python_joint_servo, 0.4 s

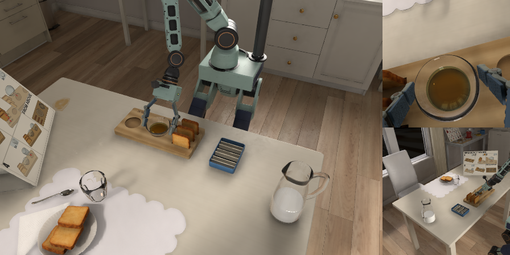R joints 70 35 56 138 32 -20 118, 508 -107 805, 64 0 -77, 0 -100 0, 111. Torso joints 238. Base. Camera 1265 389 1646, -66 -30 -68, -41 91 -1
arm.servo_j([1.219, 0.605, 0.984, 2.415, 0.558, -0.357, 2.055])
arm.gripper.move(0.111)
torso.move(0.238)
base.move(0.000, 0.000, 0.000)

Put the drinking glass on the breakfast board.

arm.servo_j([1.249, 0.459, 1.019, 2.396, 0.630, -0.221, 2.068])
